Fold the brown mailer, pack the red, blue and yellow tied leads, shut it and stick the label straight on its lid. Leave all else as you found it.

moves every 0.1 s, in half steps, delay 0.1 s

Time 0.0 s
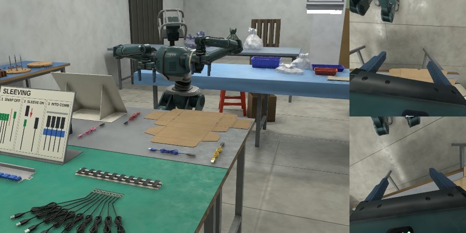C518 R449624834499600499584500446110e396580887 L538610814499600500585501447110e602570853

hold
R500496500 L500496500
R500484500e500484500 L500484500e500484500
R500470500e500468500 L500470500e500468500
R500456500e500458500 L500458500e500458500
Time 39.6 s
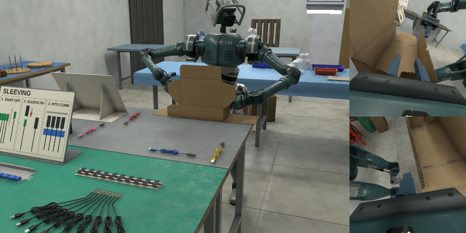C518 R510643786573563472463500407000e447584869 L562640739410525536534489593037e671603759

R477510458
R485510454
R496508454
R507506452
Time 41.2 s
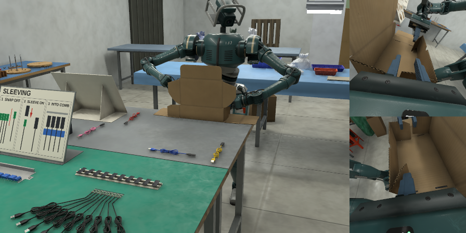C518 R526646764573562471464500407000e450595844 L562640739410525536534488593037e671603759

hold
R504500501
hold
hold
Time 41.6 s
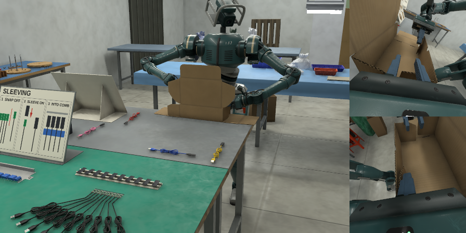C518 R529645766573562471464500407000e450595844 L562640740410525536535488593037e671603759

hold
hold
R501502498
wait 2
R470470500498502495500
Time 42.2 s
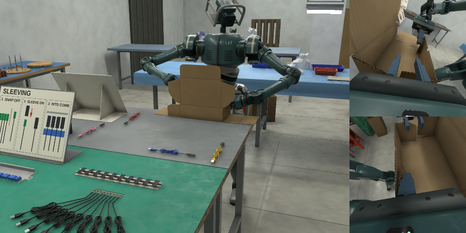C518 R529645766573562471464500407000e450595844 L562640740410525537535488593037e671603759

R441440499495506490500
R421442494495508490500
R418462487495506490500
R410482479493506489500
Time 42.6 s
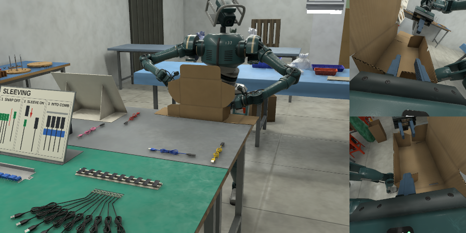C518 R514634765576555466459499409000e448590854 L562640740410525536534488593037e671603759

R402498477493508489500
R401508474495508490500
R403510468495506490500
R411514457495506490500e507516470
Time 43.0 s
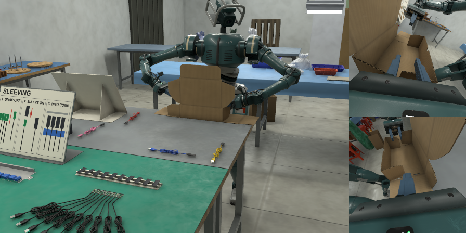C518 R495634761578549460455499411000e448591856 L562640740410525536534488593037e671603759

R426520445495508490500e511522453
R448524434495508490500e518530440
R469526427495506492500
R495526428498506495500
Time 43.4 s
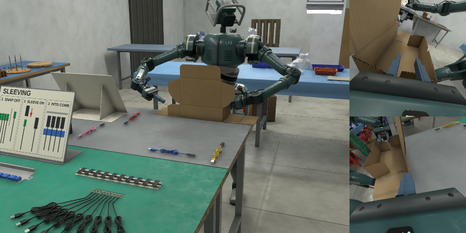C518 R480639749579540455450500413000e450596847 L562640740410525536534488593037e671603759

R520524435500506496500
R544522450
R554518469
R540514502499500497500
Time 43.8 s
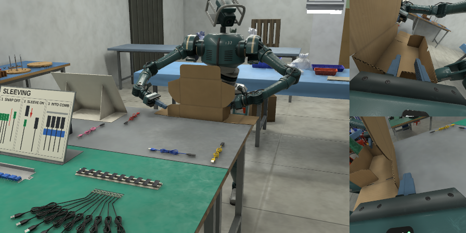C518 R487644736579538452448500414000e457603834 L562640740410525536534488593037e671603759

R521510531497500497500
R515506542497502497500
R525504541498500495500
R534504536498500493500
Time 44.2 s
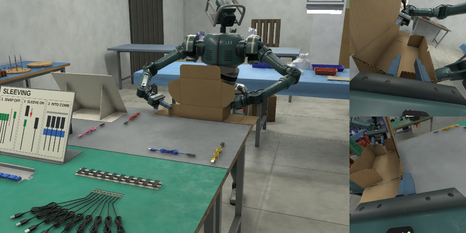C518 R491645743580535451448500415000e455604840 L562640740410525536534488593037e671603759

R541506528496500492500
R549506518496498494500
R552504509496498494500
R552502502498500495500
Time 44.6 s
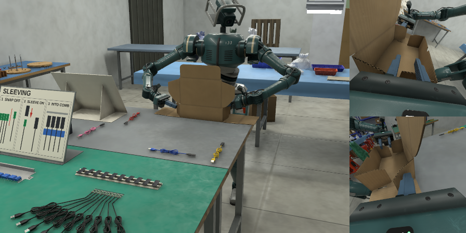C518 R502645749582528450448500415000e455607847 L562640740410525536534488593037e671603759

R551502500498502495500e504508500
R551500495496504492500e505510498
R550498486496506492500e508516495
R542498473498506495500
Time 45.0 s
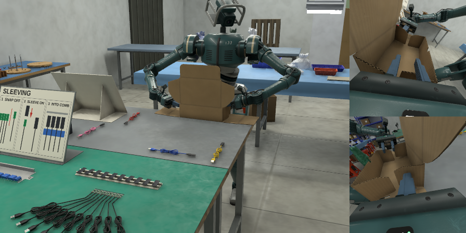C518 R511645748582524447446500416000e455608848 L562640740410525536534488593038e671603759

R531498462497508497500
R519500454499512497500
R510500450500512500500
R504500467
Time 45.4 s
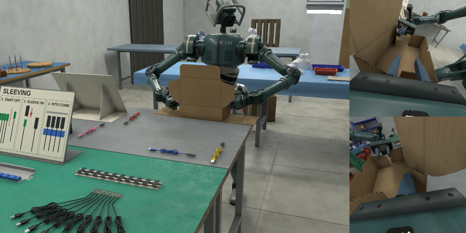C518 R517645740578521441440500420000e458612844 L562640740410525536534488593038e671603759

R500500487500504500500
hold
hold
R466492528503494503500
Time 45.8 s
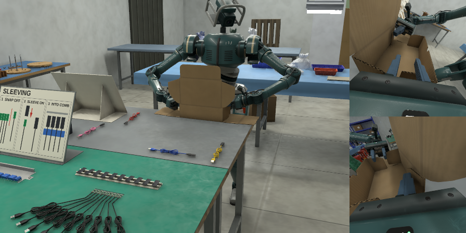C518 R518645737577521439438500422000e459613841 L562640740410525536534488593038e671603759

R436482557506490507500
R433476571508488514500
R449474575510484519500
R470470576516482525500
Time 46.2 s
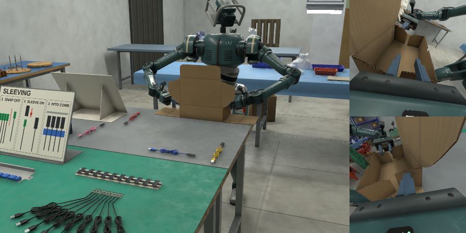C518 R505640751579531447445499416000e452602852 L562640740410525536534488593038e671603759

R489468577524482532500
R507470569531486533500
R515474559538496529540
R517480540544510520540
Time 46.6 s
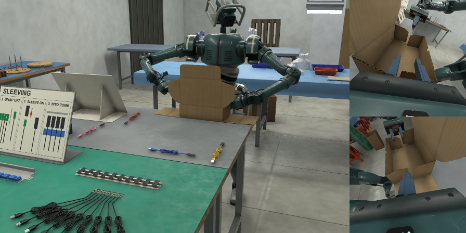C518 R505633767573558464452506413002e447587858 L562640740410525536534488593038e671603759

R516486525546522513540
R516492514551532506540
R517492506552540502538
R518494504551544500500
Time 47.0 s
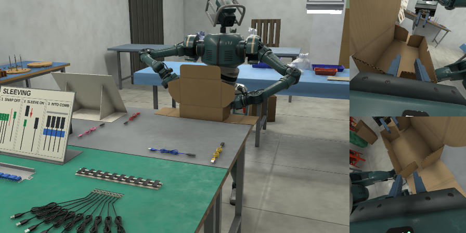C518 R508630771562574473433531433038e446582855 L562640740410525536534488593037e671603759

R518494504549544499500e501484468
R516496502542544501500e500480472
R513498499533546508500e500482477
R513502494520548514500e501488481
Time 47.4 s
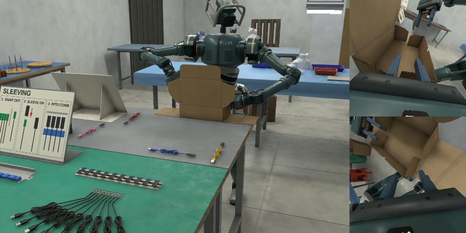C518 R511629771554581478418545466058e446580850 L562640740410525536534488593038e671603759

R510506489507548522500e501490481
R507510486493548530500
R505510481483548534500
R503508480478548537500
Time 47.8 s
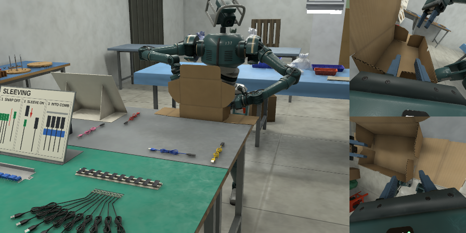C518 R513630769528589464404530499058e447577845 L562640740410525536534488593037e671603759

R501506479477548539500
R498512476479544535500
R497518473481538529500
R492526469486528520500
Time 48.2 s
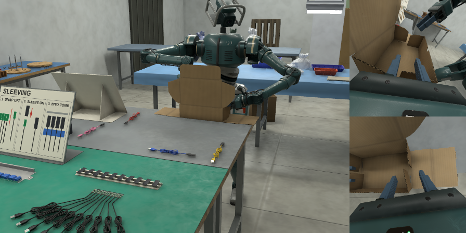C518 R514632765490584446404506528058e451580830 L562640740410525536534488593037e671603759

R487536465491518514500
R484544462497510508500
R484548458499504504497
R484546458
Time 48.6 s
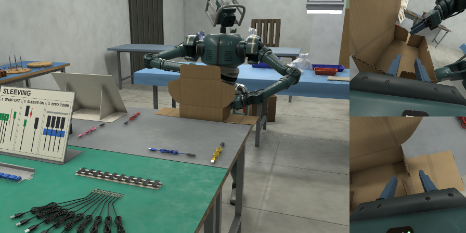C518 R511640757475579444408500540058e457586820 L562640740410525536534488593037e671603759

R484542462500500500497
R489524477
R496508492500500500497
hold
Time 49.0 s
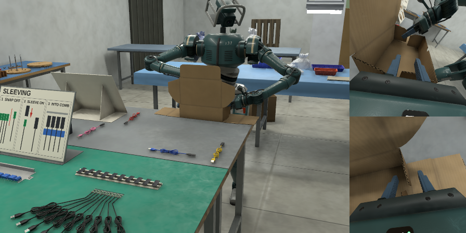C518 R508647751475579443408500540049e458590820 L562640740410525536534488593038e671603759

R501502498501500498497
hold
R501500498500500500497
hold
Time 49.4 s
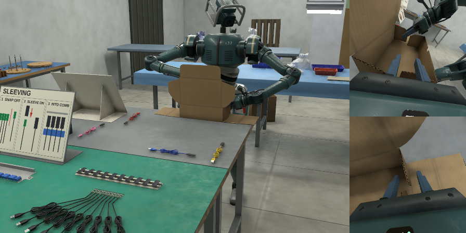C518 R508647751476579443408500540044e458590820 L562640740410525536534488593037e671603759

R501502498500500500497
hold
R498502499502500501497
hold
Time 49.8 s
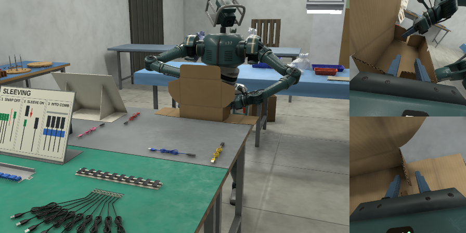C518 R508647751476579443408500540038e458590820 L562640740410525536534488593038e671603759

R501500498500500500497
hold
R501500498500500500497
hold
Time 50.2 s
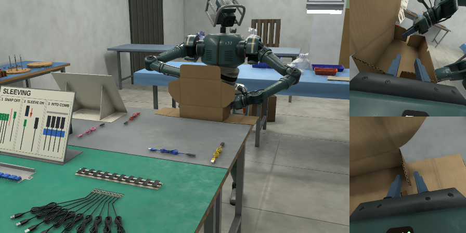C518 R508647751475579443408500540032e458590820 L562640740410525536534488593038e671603759

R501502498500500500497
hold
R501502498500500500497
hold
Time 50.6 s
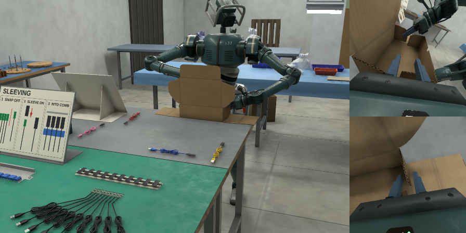C518 R508647751475579443408500540026e458590820 L562640740410525536534488593038e671603759

R501502498500500500497
hold
R500500500502500501497
hold
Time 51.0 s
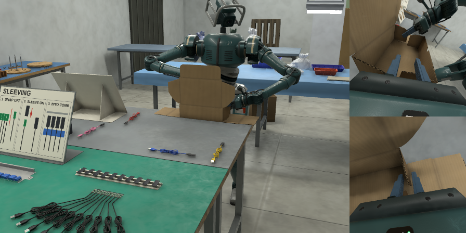C518 R508647751475579443408500540020e458590820 L562640740410525536534488593038e671603759

R499500497500500500497
hold
R501502498500500500497
R501502498
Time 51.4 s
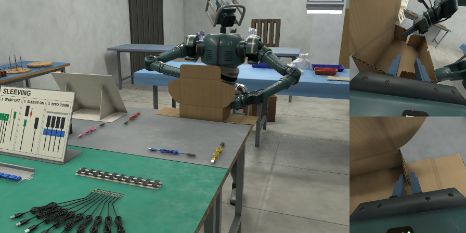C518 R508647751475579443408500540014e458590820 L562640740410525536534488593038e671603759

R501502498500500500497
hold
R501502498500500500497
hold
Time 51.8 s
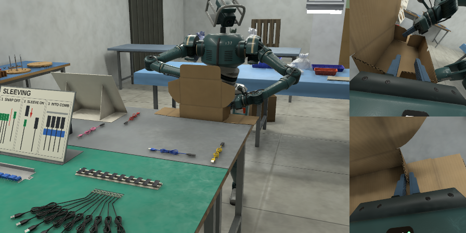C518 R508647751475579443408500540006e458590820 L562640740410525536534488593038e671603759

R501502498500500500497
hold
R496502499502500501500
R496510499
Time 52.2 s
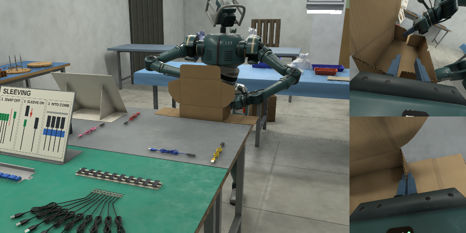C518 R509647751476579443408500539002e458590820 L562640740410525536534488593038e671603759

R496518499e503500497
R496528499502502501508
R496534499
R494534498
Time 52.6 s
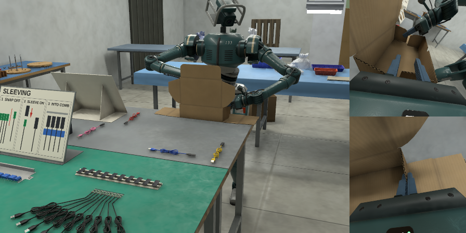C518 R509648752476577442408500539003e458590820 L562640740410525536534488593038e671603759

hold
hold
hold
hold
hold
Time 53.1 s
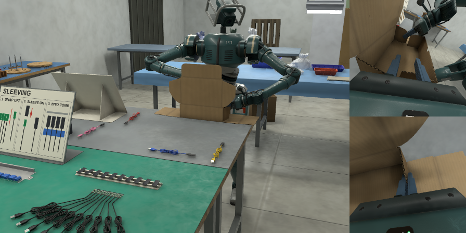C518 R509649752476579443408501539003e458590820 L562640740410525536534488593038e671603759

R494520493499500502490 L510504495494498498500
L517484487490492498462
L530472471489490502500
L538472454489490502500
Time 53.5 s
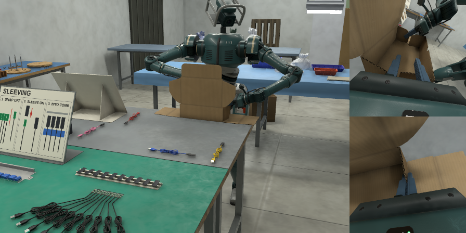C518 R509649752476579444408501539002e458590820 L565637738409527532531491595032e673601760

L546490444489492500500
L547508441492492499500
L535526445494494500500
L521540450496496500500
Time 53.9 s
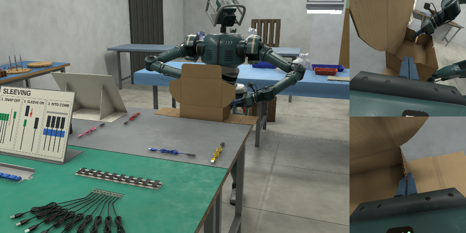C518 R509649752476579444408500539002e458590820 L575636727407529524525499597000e678598762

L502552460
L487556472e463526484
L474540497499500502500e476518491
L466518522500498504500
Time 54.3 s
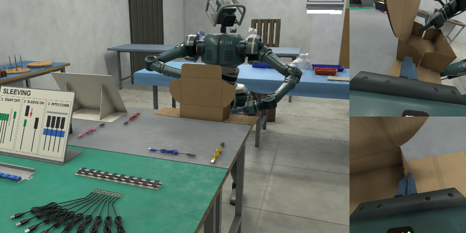C518 R509649752476579444408500539002e458590820 L575646720407529523524500597000e672603760

L464506534502498505500
L463502536502496505500
L459500530502494507500
L456500520502492507500
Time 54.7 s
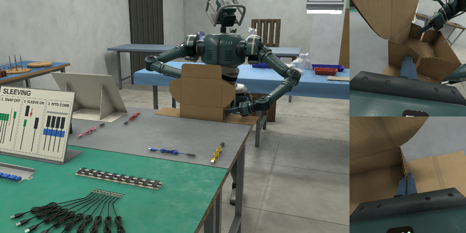C518 R509649752476579444408500539002e458590820 L566647728405523520521500598000e671607762

L452498504502492505500
L449498488501492503500
L453498472499490502500
L461498467500490500500
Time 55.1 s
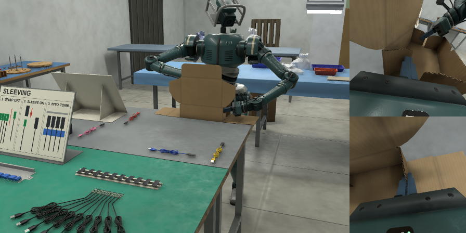C518 R509649752476579444408500539002e458590820 L557646727403521515515500599000e668610761

L477500475
hold
L499502497500498500500
hold
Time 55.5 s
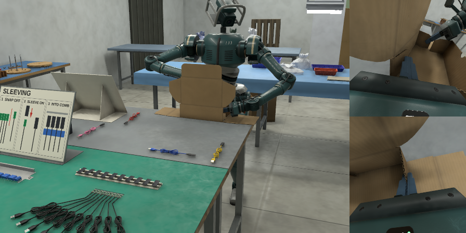C518 R509649752476579444408500539002e458590820 L553646724403521511512500599000e663611759

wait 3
L497504497
L498506495
hold
hold
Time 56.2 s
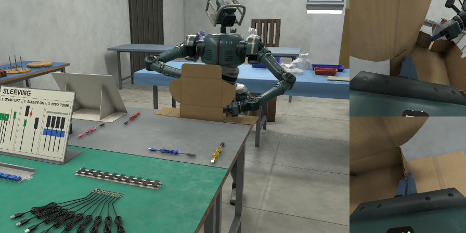C518 R509649752476579444408500539002e458590820 L553646723403520511511501599000e663611759

L538496489527490501500
L578488480554480503500
L597482480564476505500
L593482492564476506500e567464533
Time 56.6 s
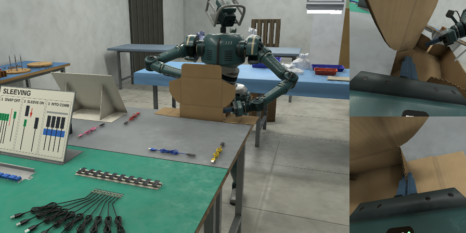C518 R509649752476579444408500539002e458590820 L561644721402518507504481598000e669609762

L590484505564476506500
L584486520564476506500
L577488539564476506500
L572494552562478506500
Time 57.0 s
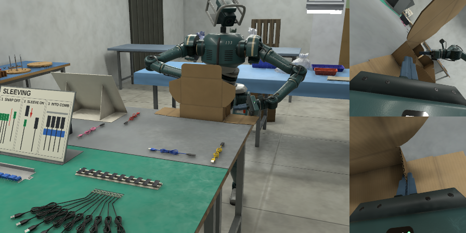C518 R509649752476579444408500539002e458590820 L581640723401512496489438578000e685600771

L565510560562478506500
L558526562562476506500
L550544561562478506500
L542556558557480506500
